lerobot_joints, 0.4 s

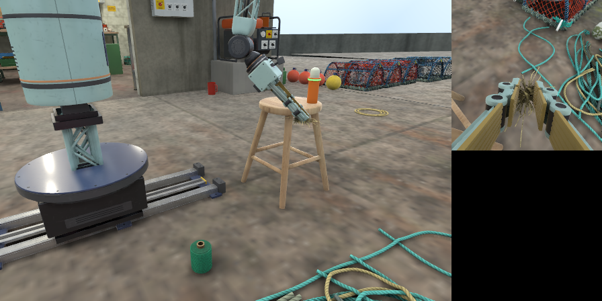R joints 29 75 114 -161 53 4, 718 -485 464, 45 -55 -71, -77 -64 0, 24. Torso joints 20. Camera -73 -1212 740, 49 79 -37, 85 -53 -1
{"j1.pos": 29.2, "j2.pos": 74.9, "j3.pos": 113.6, "j4.pos": -161.2, "j5.pos": 53.1, "j6.pos": 3.7, "grip.pos": 14, "t1.pos": 20.5}

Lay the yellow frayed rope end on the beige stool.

{"j1.pos": 23.9, "j2.pos": 69.2, "j3.pos": 117.0, "j4.pos": -161.6, "j5.pos": 50.8, "j6.pos": 2.9, "grip.pos": 0, "t1.pos": 20.5}
